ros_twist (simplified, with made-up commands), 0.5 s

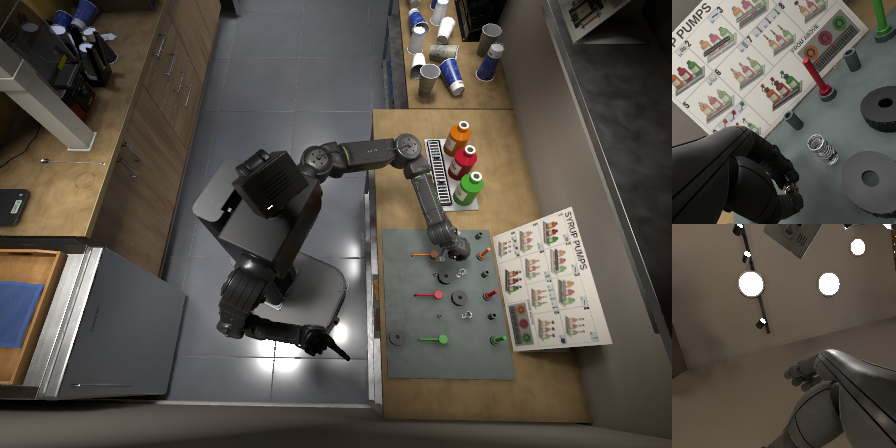R 353 -245 371, 80 -18 57, -57 3 82, 81, tips 13 -10 103, 18 89 104, 3 90 105, -11 90 102, -24 88 86. L 597 247 65, 0 0 -100, -95 -32 0, 10, tips 13 -26 104, 20 -48 106, 6 -49 105, -8 -35 47, -18 -35 43. Base. Camera 396 -308 1275, -19 37 -91, 91 42 -1

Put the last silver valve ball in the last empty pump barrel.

right_twist: {linear: {x: 0.000, y: 0.001, z: 0.000}, angular: {x: 0.00, y: 0.00, z: 0.00}}
right_gripper: {position: 0.081}
right_thumb: {thumb_x: 0.000, thumb_y: 0.000, thumb_z: 0.000}
right_index: {index_x: 0.000, index_y: 0.000, index_z: 0.000}
right_middle: {middle_x: 0.000, middle_y: 0.000, middle_z: 0.000}
right_ring: {ring_x: 0.000, ring_y: 0.000, ring_z: 0.000}
right_little: {little_x: 0.000, little_y: 0.000, little_z: 0.000}
left_twist: {linear: {x: -0.023, y: 0.188, z: 0.122}, angular: {x: 0.00, y: 0.00, z: -0.07}}
left_gripper: {position: 0.000}
left_thumb: {thumb_x: 0.000, thumb_y: 0.000, thumb_z: 0.000}
left_index: {index_x: 0.000, index_y: 0.000, index_z: 0.000}
left_middle: {middle_x: 0.000, middle_y: 0.000, middle_z: 0.000}
left_ring: {ring_x: 0.000, ring_y: 0.000, ring_z: 0.000}
left_little: {little_x: 0.000, little_y: 0.000, little_z: 0.000}
cmd_vel: {linear: {x: 0.000, y: 0.000}, angular: {z: 0.000}}
